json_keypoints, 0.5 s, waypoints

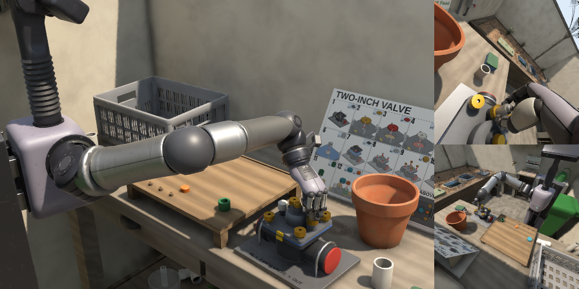R 491 -414 144, 0 0 -100, -12 -99 0, 8, tips 10 24 104, 13 54 105, 6 36 55, -8 35 49. Base. Camera -179 -1133 768, 47 78 -42, 85 -53 -4
{"arm": {"points": [490.5, -413.6, 263.9, 492.2, -399.7, 143.9, 488.9, -428.0, 143.9], "thumb": [9.6, 24.2, 103.9], "index": [13.0, 54.2, 105.1], "middle": [5.7, 36.4, 54.6], "ring": [-8.1, 34.6, 49.4]}, "base": [0.0, 0.0, 0.000]}

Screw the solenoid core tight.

{"arm": {"points": [488.7, -412.9, 264.0, 477.1, -405.1, 144.0, 501.0, -420.3, 144.0], "thumb": [9.8, 24.2, 104.4], "index": [13.3, 54.0, 105.3], "middle": [5.6, 36.8, 54.9], "ring": [-8.1, 34.6, 49.5]}, "base": [-0.1, 0.0, 0.000]}
